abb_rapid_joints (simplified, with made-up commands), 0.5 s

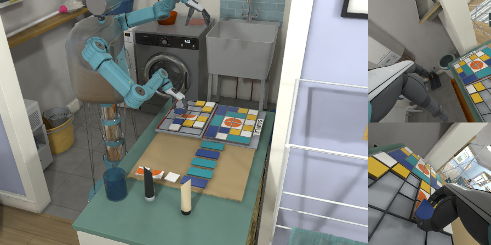R joints 49 28 -78 107 9 -105 101, 448 -154 68, 9 -10 -99, 84 -53 13, 48, tips 16 14 124, 21 78 126, 4 78 125. L joints 103 9 -54 72 55 -108 49, 538 62 497, 0 0 -100, -100 0 0, 96, tips 15 12 123, 21 -106 124, 4 -106 125. Torso joints 496. Base. Camera 550 -1942 1084, -4 85 -52, 100 4 -1
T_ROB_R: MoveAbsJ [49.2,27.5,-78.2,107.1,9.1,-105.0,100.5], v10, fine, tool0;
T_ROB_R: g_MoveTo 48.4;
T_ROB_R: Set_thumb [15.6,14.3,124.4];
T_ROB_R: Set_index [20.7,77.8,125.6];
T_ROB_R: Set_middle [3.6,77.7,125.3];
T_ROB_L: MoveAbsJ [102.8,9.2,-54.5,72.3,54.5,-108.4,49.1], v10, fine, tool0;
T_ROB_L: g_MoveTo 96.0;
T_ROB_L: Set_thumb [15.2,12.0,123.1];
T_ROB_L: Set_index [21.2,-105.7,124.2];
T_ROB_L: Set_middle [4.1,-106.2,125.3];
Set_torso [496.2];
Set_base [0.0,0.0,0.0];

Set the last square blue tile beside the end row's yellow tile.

T_ROB_R: MoveAbsJ [54.9,6.4,-83.0,84.9,6.8,-95.1,93.4], v300, fine, tool0;
T_ROB_R: g_MoveTo 33.9;
T_ROB_R: Set_thumb [15.6,31.3,121.4];
T_ROB_R: Set_index [20.3,67.4,124.4];
T_ROB_R: Set_middle [3.8,71.3,124.1];
T_ROB_L: MoveAbsJ [102.7,9.1,-54.5,72.4,54.5,-108.4,49.1], v10, fine, tool0;
Set_base [-0.1,-0.1,0.0];
